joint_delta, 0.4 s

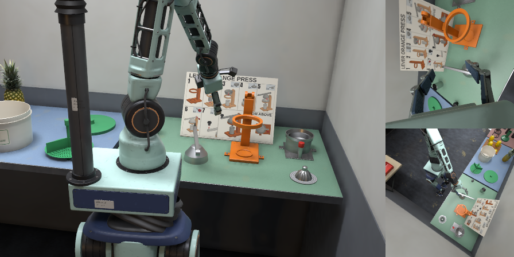R joints 70 5 41 136 69 11 -28, 470 -187 265, 62 -10 -78, -74 -39 -54, 92. Torso joints 396. Base. Camera -994 -190 771, 92 5 -39, 7 -100 4

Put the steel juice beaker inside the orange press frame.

R238581381454365392545500
